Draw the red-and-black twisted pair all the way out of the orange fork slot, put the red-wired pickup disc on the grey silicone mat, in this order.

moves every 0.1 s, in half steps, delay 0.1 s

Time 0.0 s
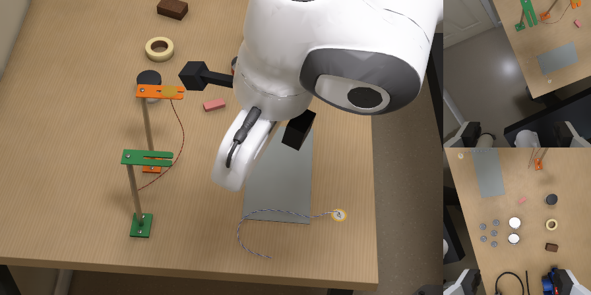C551 R505683522495599485403499526080e628622523 L508673395488599512547495588080e628621350

hold
L498510512503498504500
L493528531503494508500
L490548552506490511500
L486564565508486515500
L487572573509486517500
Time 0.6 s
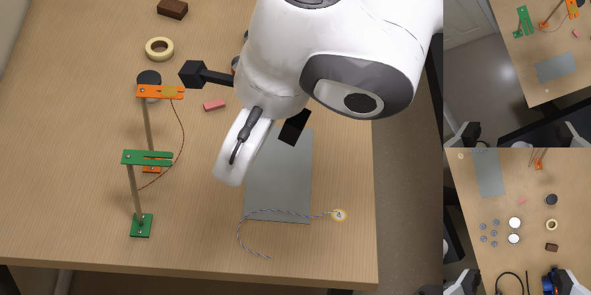C551 R505683522495599485403499526080e628622523 L506682405479597515541495591080e627622352

L488574577509486519460
L488574579509486519460
L490574576507488519475
L490574578507488521500
L488574577507488521500
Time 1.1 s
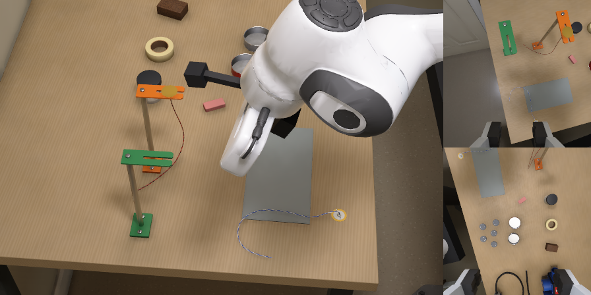C551 R505683522495599485403499526080e628622523 L502702426461591517529494595034e618623360

L486574577505488521500
L486574577505488521500
L484574579505490521500
L480574578504490524500
L473572575502490526500
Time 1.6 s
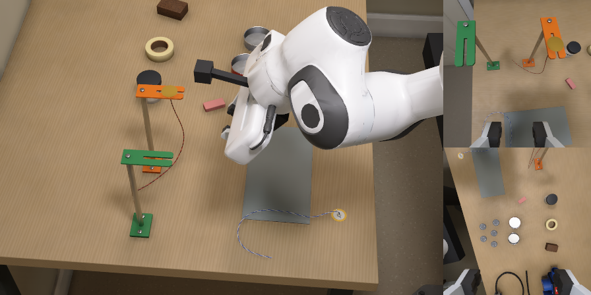C551 R505683522495599485403499526080e628622523 L498722447442580514518495598034e603630375

L469568572500490526500e466554594
L467556562498492525500
L469542549497494523500
L476522528498496516500
L490510512
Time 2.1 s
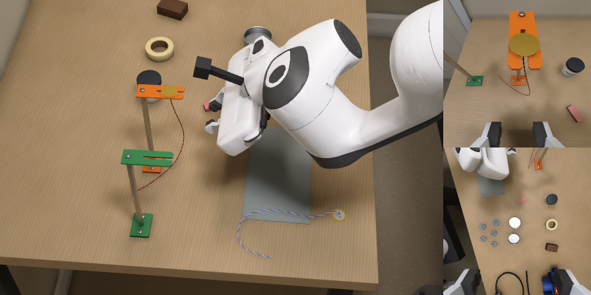C551 R505683522495599485403499526080e628622523 L490736462427568508511500599034e597643395

hold
hold
L496502503
L485506506500500502500
R500500500 L473512510501500504500
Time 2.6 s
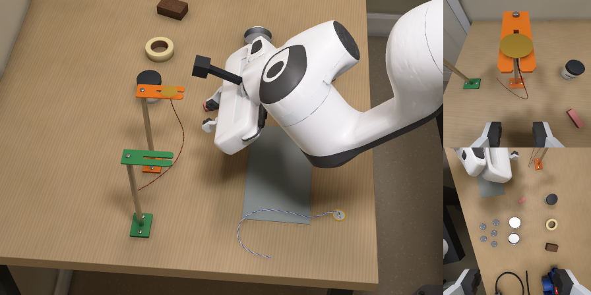C551 R506683522495599485403499526080e628622523 L489736463426566509511500599034e596644396

L463514512
L457508511501502504500
L458504506
L464502506500500502500
L472500504
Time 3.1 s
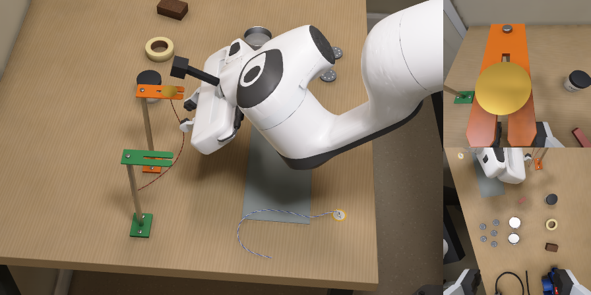C551 R506683522495599485403499526080e628622523 L478738465424565509512500599034e590651399

L478500503
hold
hold
L500500500
L500500500500500500466
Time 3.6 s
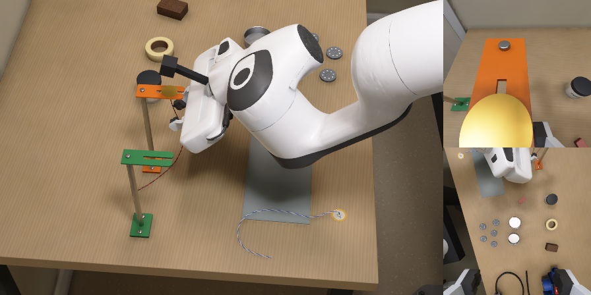C551 R505683522495599485403499526080e628622523 L475738466424565509512500599034e588653399

hold
hold
hold
hold
hold
hold
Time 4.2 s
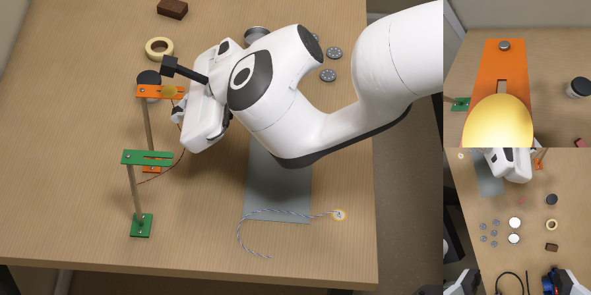C551 R506683522495599485403499526080e628622523 L475738466424565509511500599000e588653399

hold
L512496498
L524494496
L536490498499502496500
L540492498497504492500
L542494496496506490500
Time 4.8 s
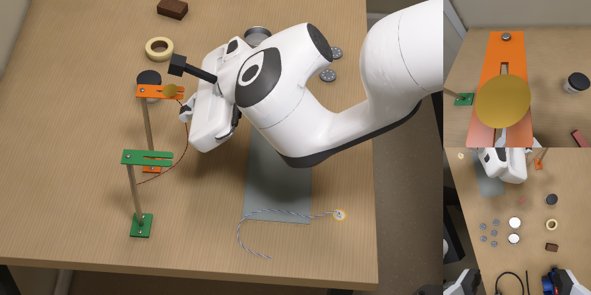C551 R505683522495599485403499526080e628622523 L481737465425566509513500599000e592648397

L542496496496506486500
L540498496498508484500
L538500496498508486500
L538506496496506486500
L538506498496506486500
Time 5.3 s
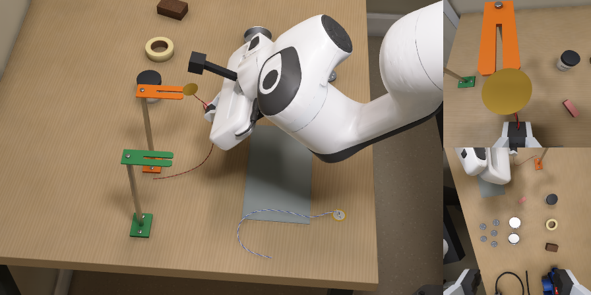C551 R506683522495599485403499526080e628622523 L492736464434575512520502598000e594642391

L534508497498506488500
L528508496498506490500
L516506498
L504500501500502498500
L500500502500500498500
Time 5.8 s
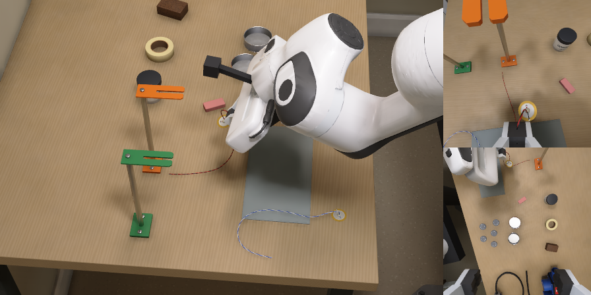C551 R506683522495599485403499526080e628622523 L500738464441580513524502597000e595640388

hold
L500500498
hold
hold
hold
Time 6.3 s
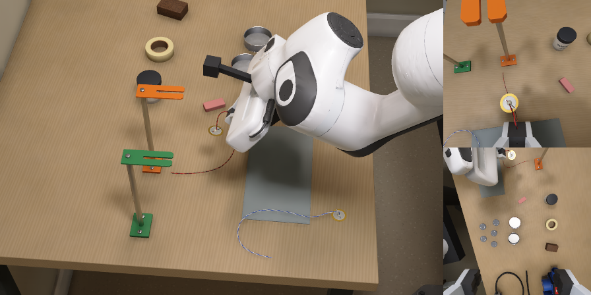C551 R506683522495599485403499526080e628622523 L500738463442580513524502597000e595640388

hold
hold
hold
hold
hold
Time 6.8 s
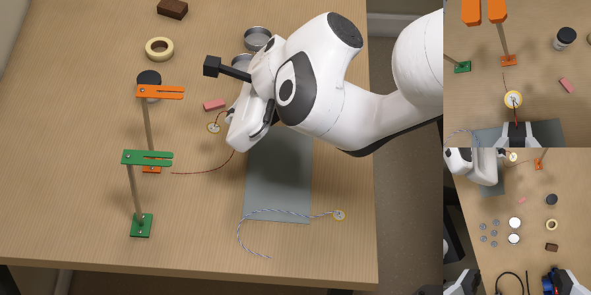C551 R506683522495599485403499526080e628622523 L500738463442580513524502597000e595640388

hold
hold
hold
hold
hold
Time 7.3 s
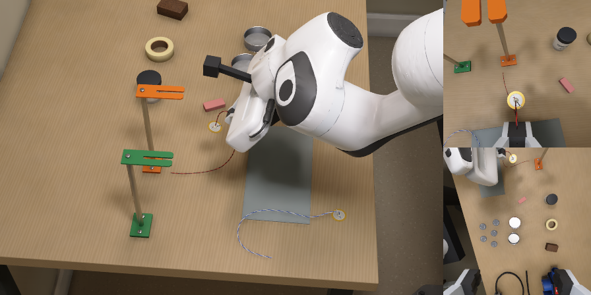C551 R506683522495599485403499526080e628622523 L500738463442580513524502597000e595640388

hold
hold
hold
L504504499
L520516499500502498500
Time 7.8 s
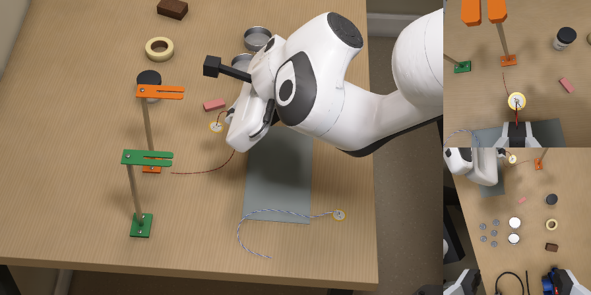C551 R506683522495599485403499526080e628622523 L500738463442580513524502597000e595640388

L540532500499504494500
L561546503499504492500
L572554505499506492500
L576558508498506490500
L571560511498506490500
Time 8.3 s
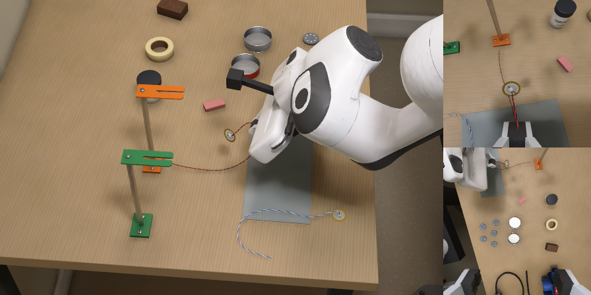C551 R506683522495599485403499526080e628622523 L514749464447584515528501596000e598639390

L561558513499506492500
L546550511499504492500e504514528
L530540508e504514524
R500500500 L517532507498502498500
L509526505
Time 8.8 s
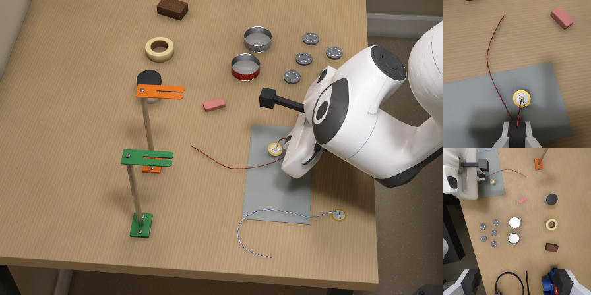C551 R506683522495599485403499526080e628622523 L527762467453587516532500595000e598643396

L505524503
L502514502
L500506500
hold
hold
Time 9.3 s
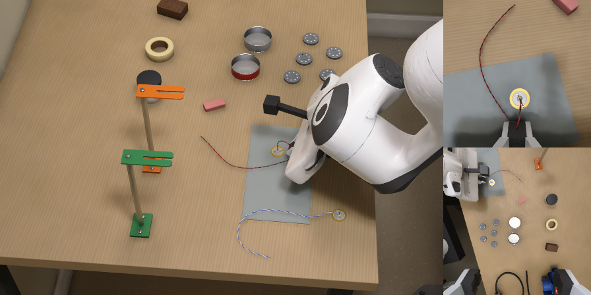C551 R505683522495599485403499526080e628622523 L528767467453587516532500595000e598645398

L500500500500500500526
hold
hold
hold
hold
hold
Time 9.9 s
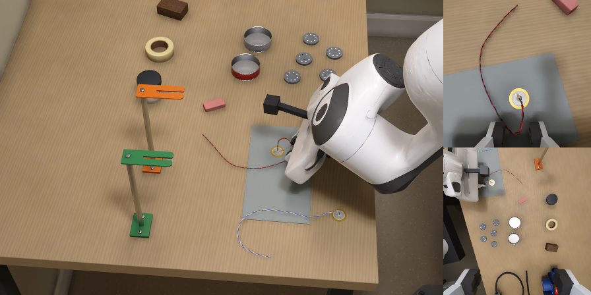C551 R505683522495599485403499526080e628622523 L528767468453587516532500595026e598645398

L500496498500500500514
L502482498
L506462499502500500540
L517444495
L527430492
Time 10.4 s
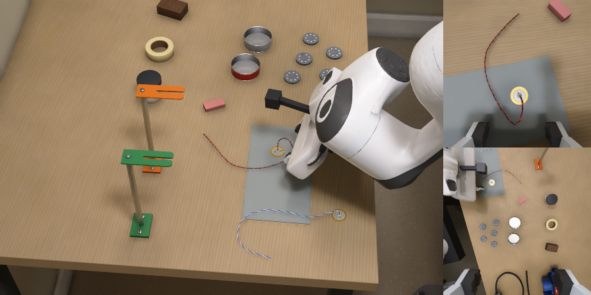C551 R505683522495599485403499526080e628622523 L530759467453587517532499595080e600640393

L537424488
L542426485
L542438485
L537454488
L521476493
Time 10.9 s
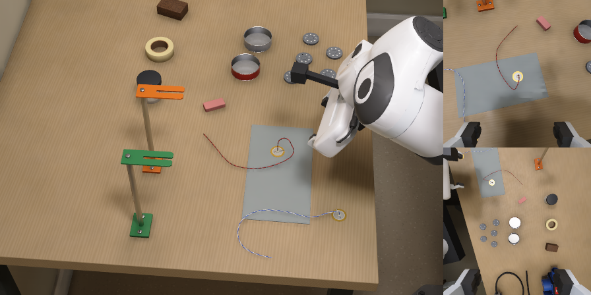C551 R505683522495599485403499526080e628622523 L540741463453587517532499595080e611629379

hold
hold
hold
hold
hold
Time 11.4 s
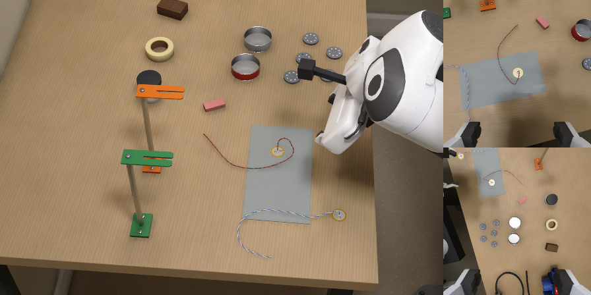C551 R505683522495599485403499526080e628622523 L541740463453587516532499595080e611629378

hold
hold
hold
hold
hold
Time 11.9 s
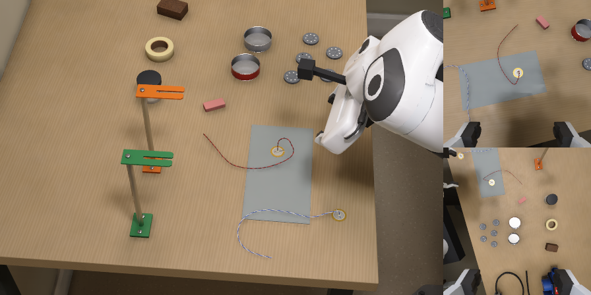C551 R505683522495599485403499526080e628622523 L541740463453587516532499595080e611629378

done
